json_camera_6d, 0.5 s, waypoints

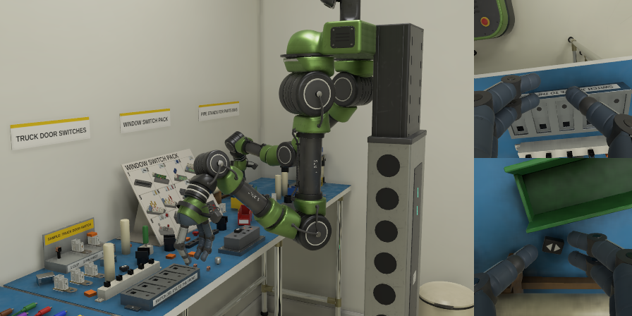R 12 145 2374, -2 99 11, -32 10 -94, 30, tips 0 -25 146, 12 23 146, -12 23 147. L -108 248 1312, 1 99 16, -65 13 -75, 26, tips 0 22 146, 12 -21 147, -12 -21 146. Base. Camera 545, -1 -99 -16
{"right": {"position": [0.012, 0.145, 2.374], "rotation": [0.948, 0.054, -0.314, -0.318, 0.096, -0.943], "gripper": 0.030, "thumb": [0.000, -0.025, 0.146], "index": [0.012, 0.023, 0.146], "middle": [-0.012, 0.023, 0.147]}, "left": {"position": [-0.108, 0.248, 1.312], "rotation": [0.762, 0.094, -0.641, -0.648, 0.128, -0.751], "gripper": 0.026, "thumb": [0.000, 0.022, 0.146], "index": [0.012, -0.021, 0.147], "middle": [-0.012, -0.021, 0.146]}, "base": [0.000, 0.000, 0.000]}

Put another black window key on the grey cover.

{"right": {"position": [0.013, 0.166, 2.377], "rotation": [0.948, 0.054, -0.313, -0.317, 0.096, -0.943], "gripper": 0.031, "thumb": [0.000, -0.025, 0.146], "index": [0.012, 0.023, 0.146], "middle": [-0.012, 0.023, 0.147]}, "left": {"position": [-0.108, 0.248, 1.312], "rotation": [0.762, 0.094, -0.641, -0.648, 0.128, -0.751], "gripper": 0.026, "thumb": [0.000, 0.022, 0.146], "index": [0.012, -0.022, 0.147], "middle": [-0.012, -0.021, 0.146]}, "base": [0.000, 0.000, 0.000]}
